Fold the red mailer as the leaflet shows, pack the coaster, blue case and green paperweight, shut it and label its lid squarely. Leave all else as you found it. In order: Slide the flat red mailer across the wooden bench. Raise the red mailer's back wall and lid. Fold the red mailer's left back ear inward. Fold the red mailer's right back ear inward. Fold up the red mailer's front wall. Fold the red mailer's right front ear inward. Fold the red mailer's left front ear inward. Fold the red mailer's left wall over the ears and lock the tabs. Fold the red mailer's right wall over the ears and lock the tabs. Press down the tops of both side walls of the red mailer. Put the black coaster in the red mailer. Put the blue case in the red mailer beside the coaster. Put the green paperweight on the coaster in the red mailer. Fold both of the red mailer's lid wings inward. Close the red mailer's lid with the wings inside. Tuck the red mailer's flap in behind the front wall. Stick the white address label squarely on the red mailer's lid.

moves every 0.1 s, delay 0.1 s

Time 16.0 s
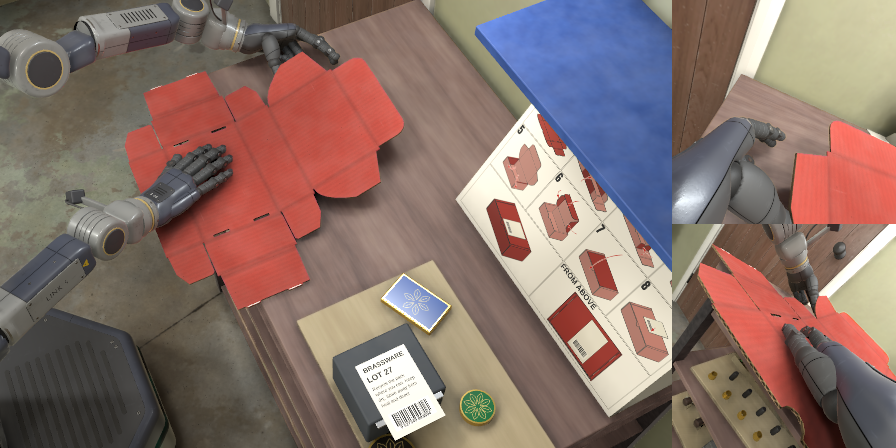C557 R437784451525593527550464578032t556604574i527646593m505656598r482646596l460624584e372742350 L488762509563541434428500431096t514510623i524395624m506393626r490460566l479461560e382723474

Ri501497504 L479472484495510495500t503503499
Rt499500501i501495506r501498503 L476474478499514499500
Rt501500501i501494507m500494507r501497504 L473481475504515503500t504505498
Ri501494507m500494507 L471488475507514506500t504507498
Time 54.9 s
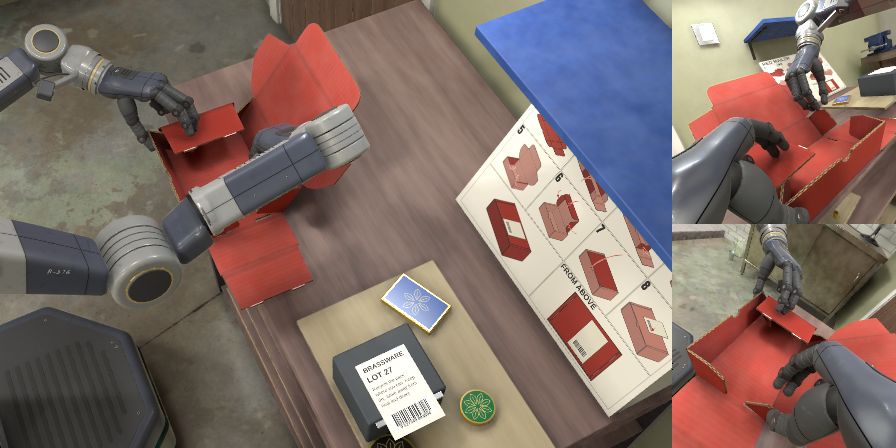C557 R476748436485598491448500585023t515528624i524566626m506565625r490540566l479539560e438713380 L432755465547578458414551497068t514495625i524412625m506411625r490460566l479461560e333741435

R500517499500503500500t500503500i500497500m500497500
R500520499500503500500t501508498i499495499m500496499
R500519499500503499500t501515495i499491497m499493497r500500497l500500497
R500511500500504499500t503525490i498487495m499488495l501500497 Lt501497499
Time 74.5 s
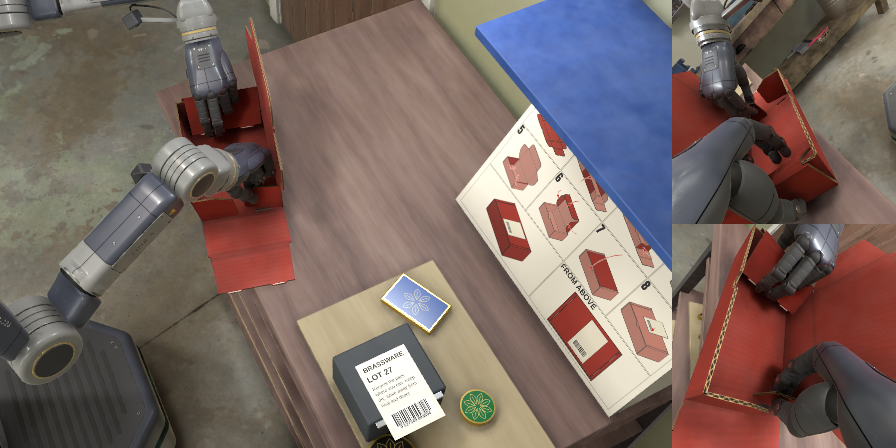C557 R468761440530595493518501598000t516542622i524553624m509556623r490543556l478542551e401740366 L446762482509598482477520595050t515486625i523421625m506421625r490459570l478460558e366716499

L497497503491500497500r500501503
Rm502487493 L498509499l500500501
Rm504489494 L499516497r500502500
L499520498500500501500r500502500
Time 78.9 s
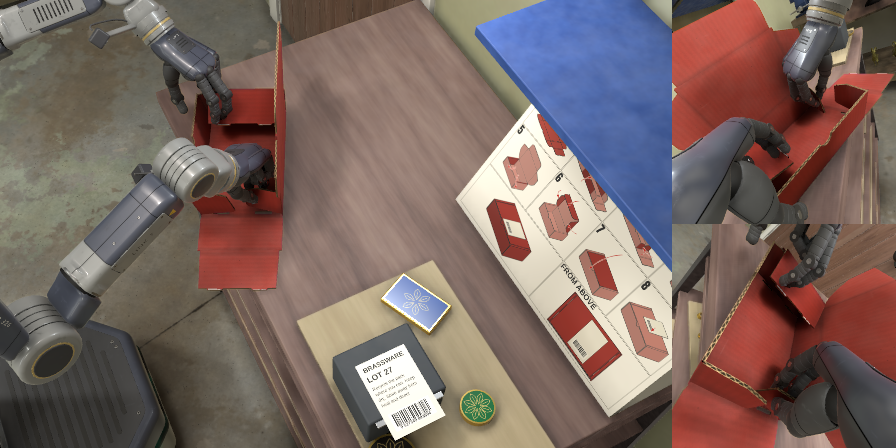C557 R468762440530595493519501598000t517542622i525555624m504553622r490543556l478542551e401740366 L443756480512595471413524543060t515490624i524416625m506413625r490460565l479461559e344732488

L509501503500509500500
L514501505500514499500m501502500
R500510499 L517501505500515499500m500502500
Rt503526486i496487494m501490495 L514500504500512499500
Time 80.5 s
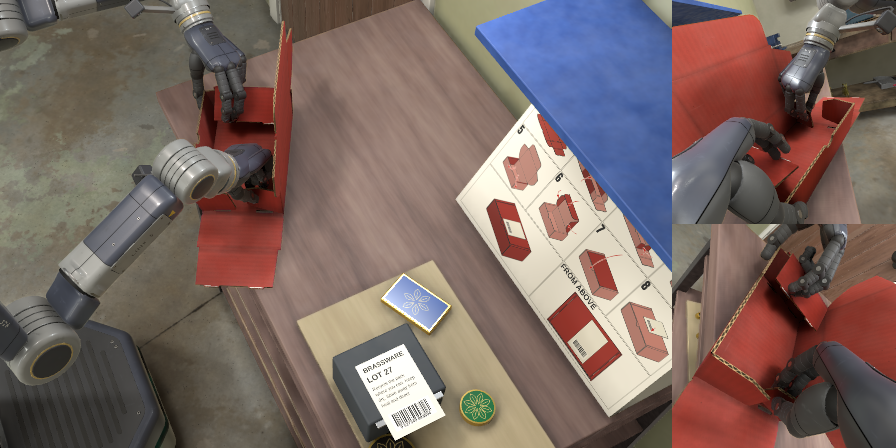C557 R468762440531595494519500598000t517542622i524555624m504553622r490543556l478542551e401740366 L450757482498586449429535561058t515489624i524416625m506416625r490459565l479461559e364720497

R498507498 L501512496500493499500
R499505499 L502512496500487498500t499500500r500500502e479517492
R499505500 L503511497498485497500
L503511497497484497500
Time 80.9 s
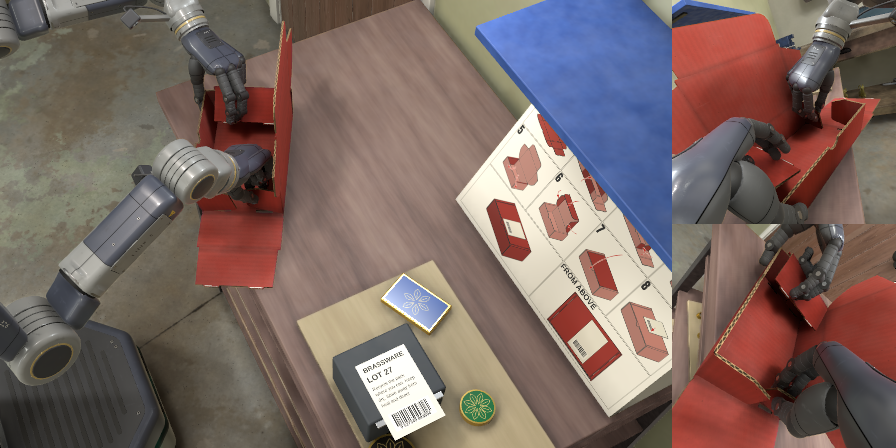C557 R468762440531595493519501598000t517542622i524555624m505554623r490543556l478542551e401740366 L451758481511586450422539549061t515492624i524416625m506416625r490458562l479461559e357725494

L503512497497483497500
R499505499 L503512497497484498500t499495501r500501504
L501512497497490499500r500502505
L500513497t499494500
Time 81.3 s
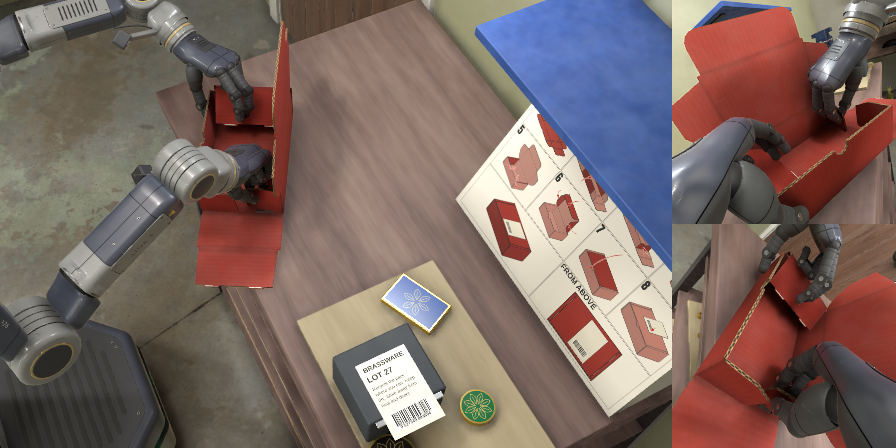C557 R468762440531595493519501598000t517542622i524555624m505554623r490543556l478542551e401740366 L454759481526584453416544532062t515494625i524416625m506416625r490458563l479461559e350732487

L499513497t500493500r500503505
Lt500492500r500503506
R499505500
Lr501503507
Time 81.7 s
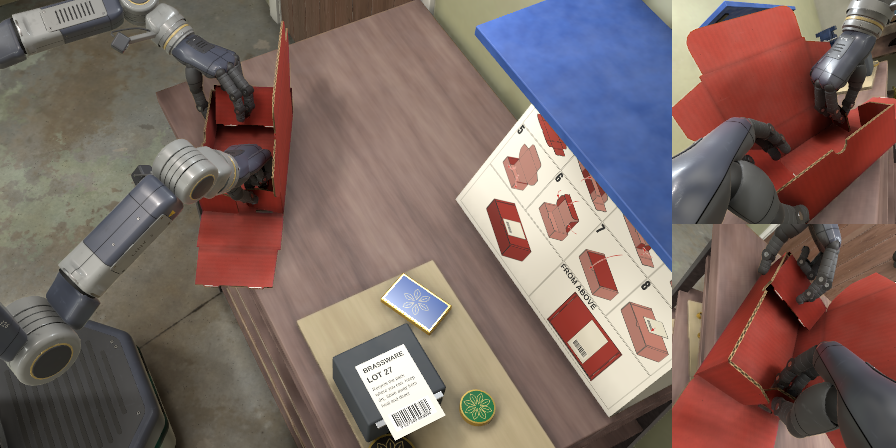C557 R468762440531595493519501598000t517542622i524555624m505554623r490543556l478542551e401740366 L454759481526585454416544532060t515492625i524416625m506416625r490458563l479461559e350732487

Lt500493499
Lt500493499r500503507
L499513497r500504508
Lt499493500
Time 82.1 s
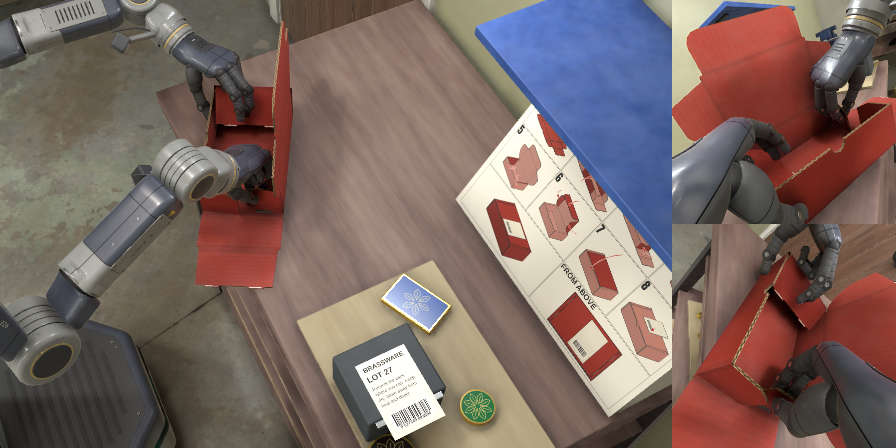C557 R468762440531595493519501598000t517542622i524555624m505554623r490543556l478542551e401740366 L454759481527585454416544532059t515491624i524416625m506416625r490460564l479461559e350732487

Lr500503509
hold
Lt499492500
L498514495
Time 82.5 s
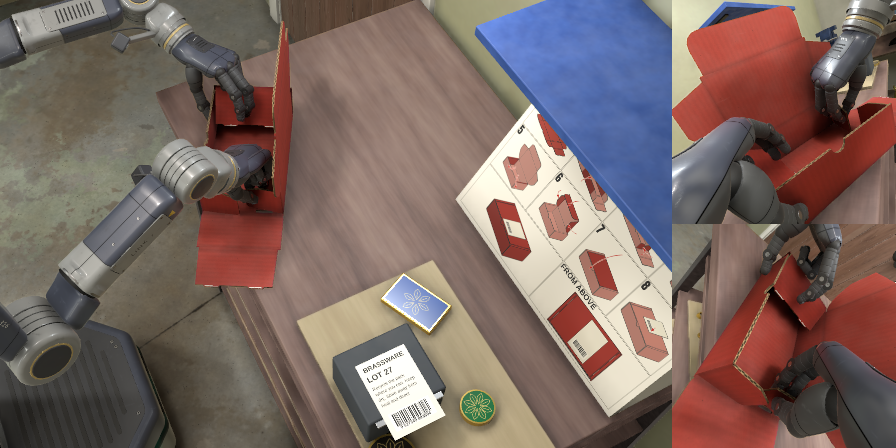C557 R468762440531595493519501598000t517542622i524555624m505554623r490543556l478542551e401740366 L454758481527585454416544532059t515491625i524416625m506416625r491461565l479461559e350732487

L498514494
L498513493
L499513492497499502500t500492499
L500513493499495505500
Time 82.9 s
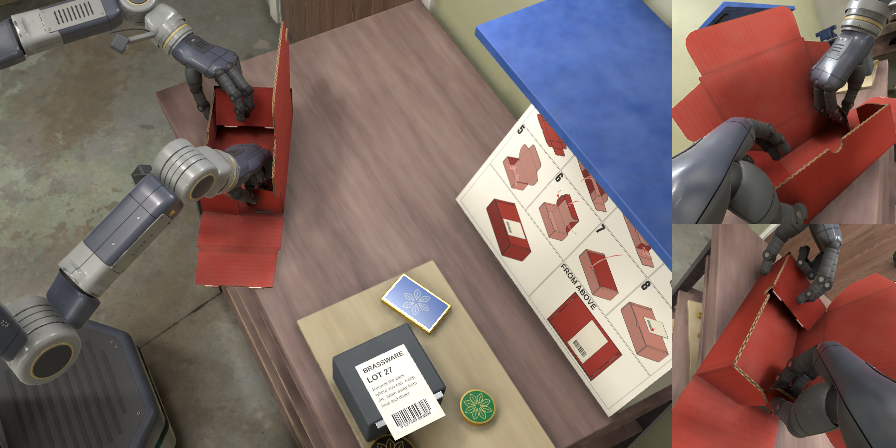C557 R468762440531595493519501598000t517542622i524555624m505554623r490543556l478542551e401740366 L454759480527585455416544532059t514490624i524416625m506416625r490461566l479461559e349732486

L501512495501491508500
L501512497502488510500t502493500r499501507
L501512498503486509500
L501512499507490508500
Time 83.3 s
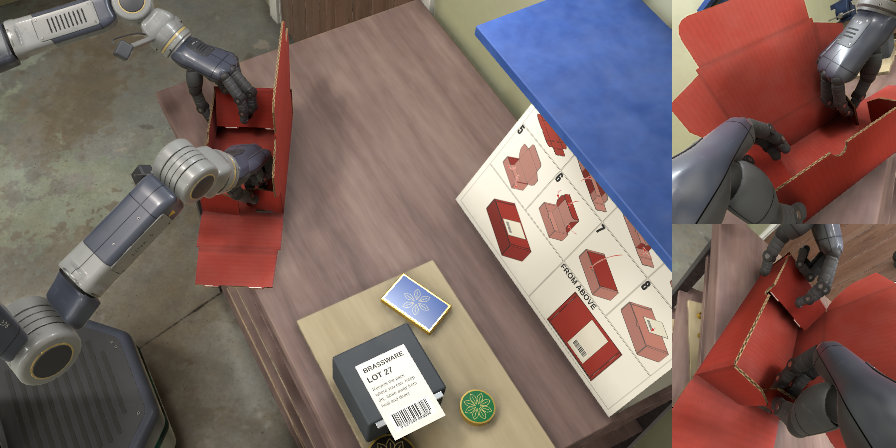C557 R468762440531595493519501598000t517542622i524555624m505554623r490543556l478542551e401740366 L454759480524591466407532520058t514490624i524416625m506416625r490462567l479461559e347734484

L501513500511495507500
L501513500514499505500t502494500e501498504
L500512500513502504500
L500508501507502502500t500497500r501500504
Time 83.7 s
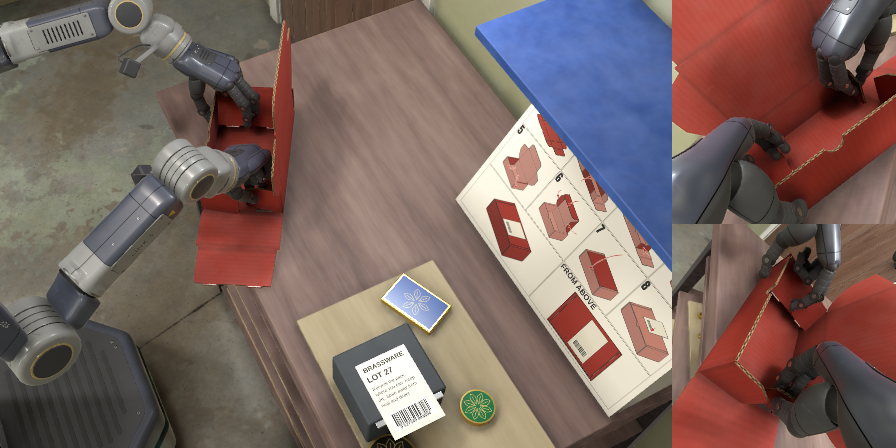C557 R468762440530595493519501598000t517543622i524555624m505554623r490543556l478542551e401740366 L455763481516598487405519524054t516486624i524416625m506416625r490463571l479461559e347733486

L500504501502500500500t500499500r501500501
Lt499501500r501499500
Lr500499499l500499501
Rt503525487m501488493 Lt499502500r500499499
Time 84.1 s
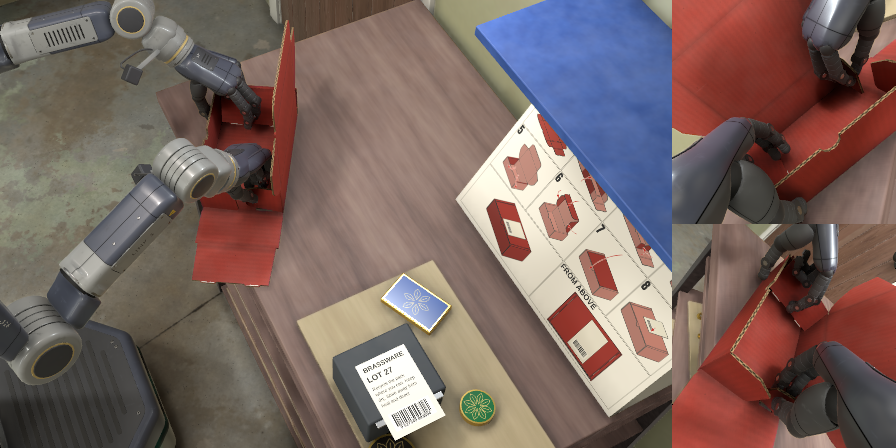C557 R468762440530595493519501598000t517543622i524555624m505554623r490543556l478542551e401740366 L455763482516598489405519524055t516486624i524416625m506416625r491462571l479461559e347733486

L499502500502500500500t499502500r500499498
L500501501507499501500t499503500l500500502
L500500502510499501500r499500498
L500498502512499501500t500502500r499499497
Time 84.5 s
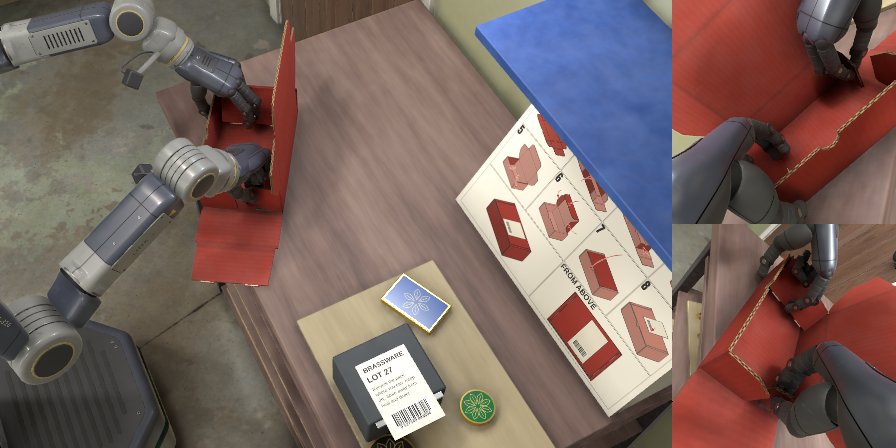C557 R468762440530595493519501598000t518542622i525555624m509554623r490543556l478542551e401740366 L455763483515599499404515525057t515489624i524416625m506416625r490461569l479461560e348733485

L499498501513500502500t500508500i500494500m500493500
L497498501515503505500m500491500l500500499
L496497502516506506500i500495500m500492499
L497497502515508505500m499495499
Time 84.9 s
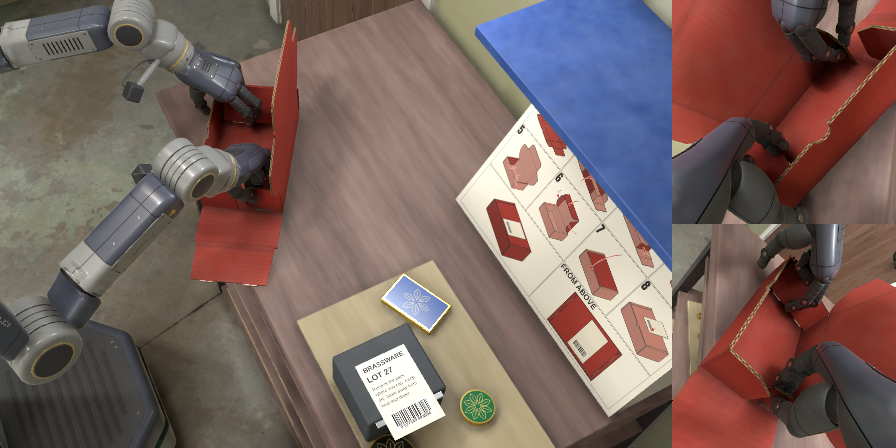C557 R468762440530595493519501598000t518542622i525555624m509554623r490543556l478542551e401740366 L454762484510597520405503532072t515496624i524410625m507408625r490460567l479461560e350731487

Ri496488495m496487493 L497499501511506504500
L498499501505503502500m499500500
Lm499502501
Lm500503501
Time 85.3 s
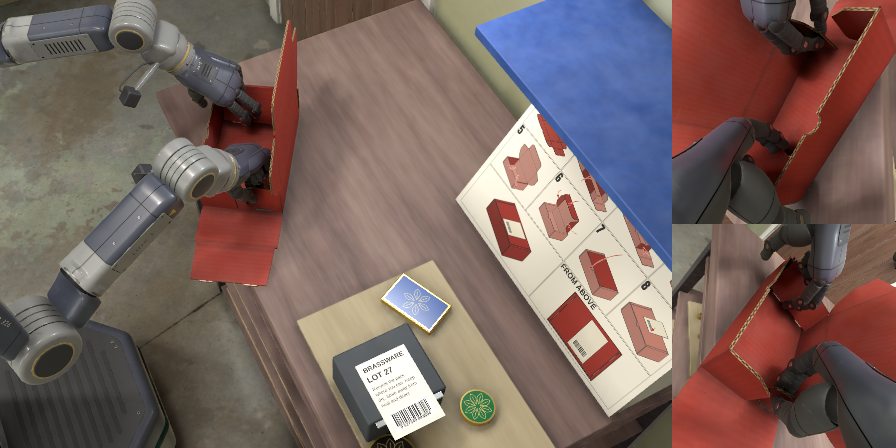C557 R468762440530595493519501598000t517543622i523555624m508554623r490543556l478542551e401740366 L453762485508595529407496537074t515497624i524410625m506405625r490460567l479461560e351730489

Lm500504501
Lm500504500
L500500501501505500500m500504500
L502500505504518500500
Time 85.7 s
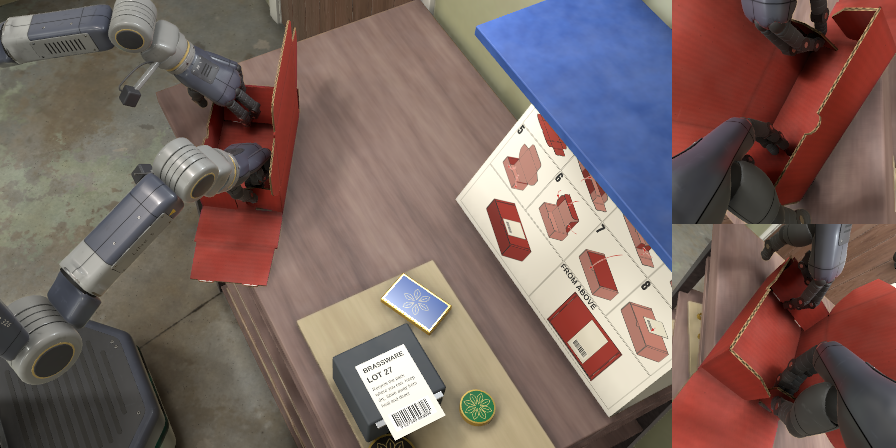C557 R468762440530595493519501598000t517543622i523555624m508554623r490543556l478542551e401740366 L453762486509595529409496540073t515497624i524410625m506409625r490460567l479461560e351730489

L503499510507528501500
Rt503525487m497486492 L504499511508530501500m499502500e506482523
L504499510506530500500t500498500m500501500e508481521
L505499509504530499500t500489500i500505500m500505499r500500498l500500499
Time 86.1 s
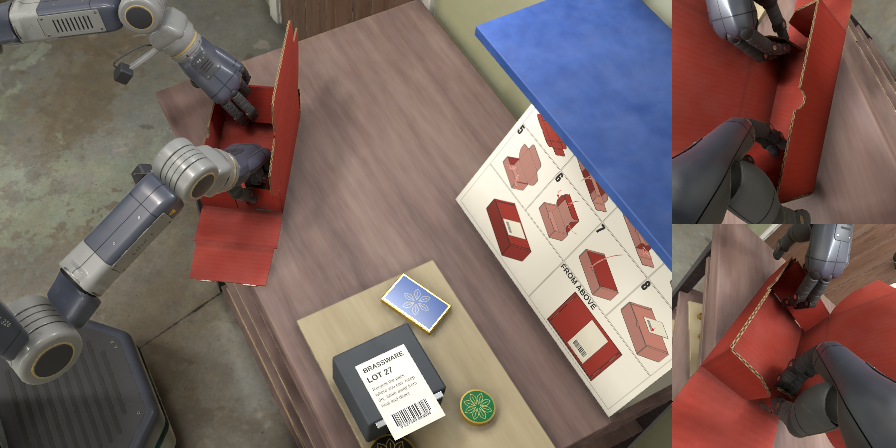C557 R468762440530595493519501598000t517543622i523555624m505554623r490543556l478542551e401740366 L455761490522592532434490575071t515497624i524410625m506410625r490460567l479461560e354723498

Rt504525487m500488493 L506499507503529499500t501484500i499507500m500507499r500500497l500500497
L507500505502528498500t500494500i500503500m500504500r500500497
L507500504501527498500t500501500i500499500m500501500r500500497l501500498
L507500502500525498500r500499498
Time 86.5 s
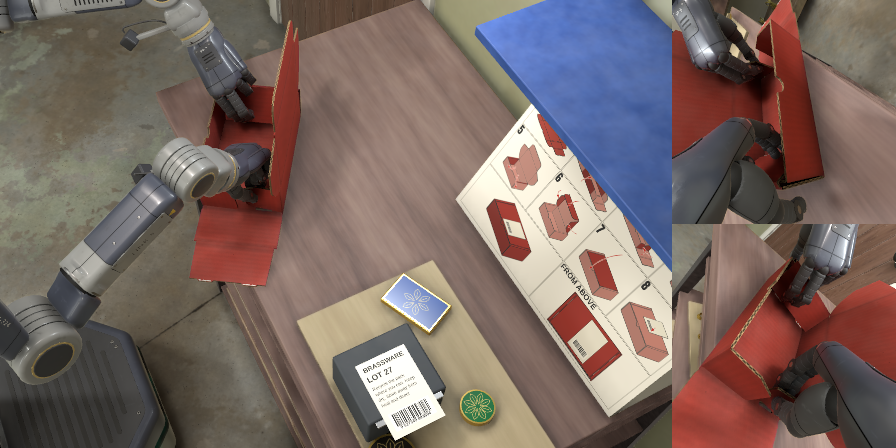C557 R468762440530595493519501598000t517543622i523555624m507554623r490543556l478542551e401740366 L458761492536591522471488595057t515486624i524414625m507414625r490460563l479460557e360717502

Rm498487492 L506500500499523497500t500496500i500506500m500506500
L505500498498518497500
L503500497498513497500t500495500
Ri498488495m496485491 L501500497t500495500i500506500m500504500
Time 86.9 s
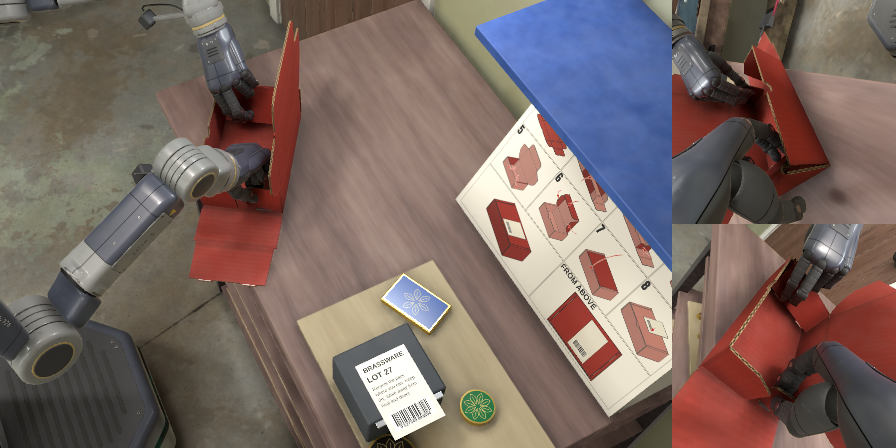C557 R468762440530595493519501598000t518542622i523555624m509554623r490543556l478542551e401740366 L461761492545589508499492600048t515483624i524419626m506420625r490459562l479460556e367713502

L499501497500502498500t500495500i500505500m500504500
L499501497501500498500t500495499i500505499m500504499
Rm498486492 L499500497501500498500t500495499i500505499m500504500
L499500497500500498500t500496499i500505500m500504500
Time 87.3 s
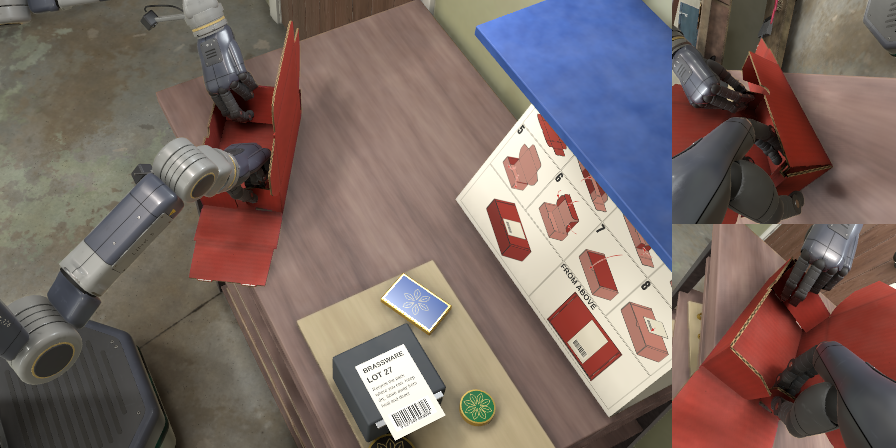C557 R468762440530595493519501598000t517543622i523555624m507554622r490543556l478542551e401740366 L461762490547588508500491600037t516477624i524423625m506425624r490459562l479460556e365714502

L501501497501500497500i500504500m500503500
L504503498503500497500t500497500i500504500m500503500
L505505499503500498500t500495500i500504500m500503500
Ri498489496m497485491 L503506500t500494499i500504500m500504500l500500499
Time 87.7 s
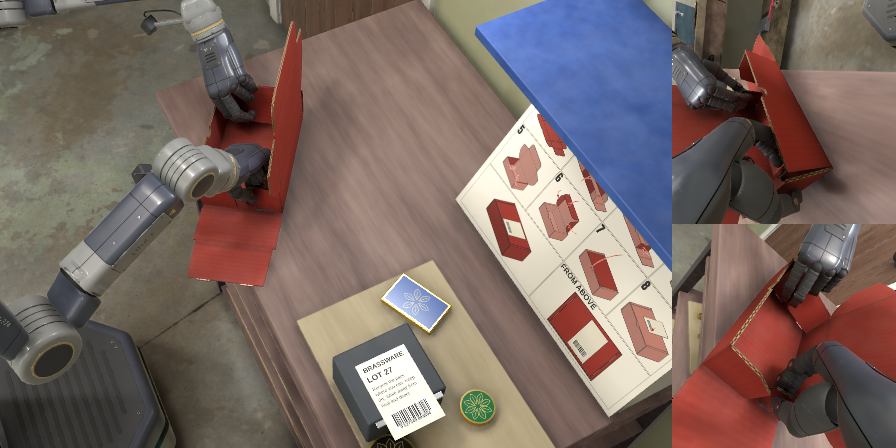C557 R468762440530595493519501598000t518542622i523555624m508553622r490543556l478542551e401740366 L462763490551586510500489599031t515475624i524428625m506429625r490459562l479460556e365715501

L500504500501500500500t500492498i499505499m500504499r500499499
L499502499t501491498i499505499m500505499
Ri498488495m499488493 Lt501491498i500505499m500504499r500499499
Lt502490498i500505499m500504499r500500499l500499499
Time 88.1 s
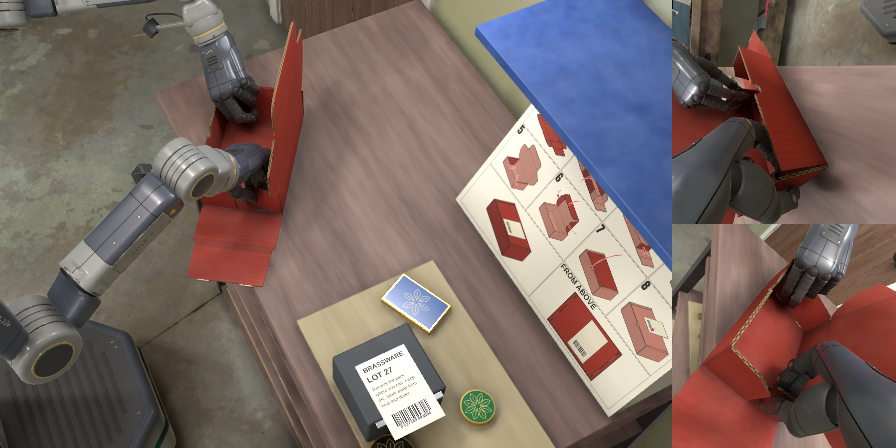C557 R468762440530595493519501598000t517543622i524556625m505553622r490543556l478542551e401740366 L463764490551585511500488599022t515470623i523432625m506434624r490459561l479460555e365715501

Rm500489494 Lt502489497i500505499m500504499
Rm502491495 Lt502489497i499505499m500504499r500500499
Rm502492496 Lt502488497i499505499m499504499r500500499l500500499
Rm501491495 Lt502488497i500505499m499505499r500499498l500500498
